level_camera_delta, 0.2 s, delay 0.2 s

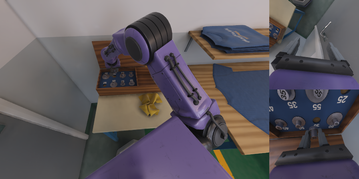R -154 485 534, -8 92 39, -98 0 -21, 29. L -519 124 103, 0 100 0, -85 0 -52, 94. Base. Head -31 54. Camera 615, 0 81 58, 100 0 0

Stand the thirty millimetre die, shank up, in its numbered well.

R484526501500496500472 L500500500 B500500500
